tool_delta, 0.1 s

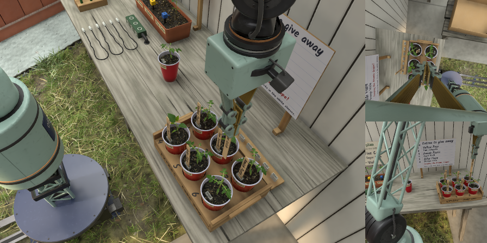R 112 501 357, 1 100 1, -86 2 -51, 0. Base. Camera 1672, 0 80 59, 100 -1 0

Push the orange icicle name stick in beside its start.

R524542519498500500499 B500500500
